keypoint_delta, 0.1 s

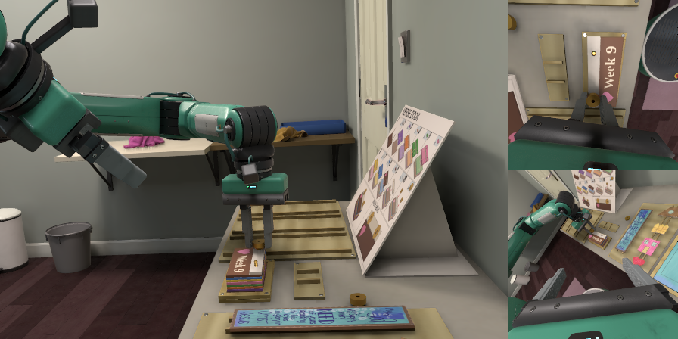R -174 72 564, 34 60 72, 63 42 -65, 110. L -10 296 873, 0 100 0, -97 0 24, 25. Camera 354, -1 18 98, 100 6 0

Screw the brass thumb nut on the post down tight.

R500500500 L500502501517500516485499483
